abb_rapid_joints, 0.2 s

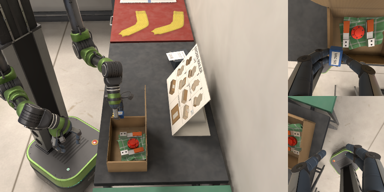R joints 17 -4 117 44 -93 110, 482 -254 152, 17 4 -99, -49 -87 -12, 50, tips 0 -34 146, 12 33 147, -12 32 146. L joints -23 10 100 17 -77 145, 535 12 135, 5 9 -99, 54 -84 -5, 24, tips 0 20 144, 12 -21 146, -12 -21 146. Torso joints 697. Base. Camera 1150 -641 1151, -41 57 -71, 82 57 -1
T_ROB_R: MoveAbsJ [17.4,-3.5,117.2,44.0,-92.7,110.3], vmax, fine, tool0;
T_ROB_R: g_MoveTo 49.8;
T_ROB_R: Set_thumb [0.0,-34.3,145.8];
T_ROB_R: Set_index [11.5,32.8,146.7];
T_ROB_R: Set_middle [-11.5,32.5,146.4];
T_ROB_L: MoveAbsJ [-22.7,10.4,100.3,17.1,-77.2,144.7], vmax, fine, tool0;
T_ROB_L: g_MoveTo 23.8;
T_ROB_L: Set_thumb [0.0,19.7,143.9];
T_ROB_L: Set_index [11.5,-21.1,146.1];
T_ROB_L: Set_middle [-11.5,-21.3,146.1];
Set_torso [696.5];
Set_base [0.0,0.0,0.0];

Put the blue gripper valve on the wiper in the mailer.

T_ROB_R: MoveAbsJ [17.5,-3.6,117.3,44.0,-92.7,110.3], vmax, fine, tool0;
T_ROB_R: g_MoveTo 50.3;
T_ROB_R: Set_thumb [0.0,-34.5,145.8];
T_ROB_R: Set_index [11.5,33.1,146.8];
T_ROB_R: Set_middle [-11.5,32.8,146.5];
T_ROB_L: MoveAbsJ [-25.1,19.6,83.6,17.9,-68.6,148.1], vmax, fine, tool0;
T_ROB_L: g_MoveTo 9.0;
T_ROB_L: Set_thumb [0.0,-2.1,134.0];
T_ROB_L: Set_index [11.5,-1.9,138.9];
T_ROB_L: Set_middle [-11.5,-2.3,139.5];
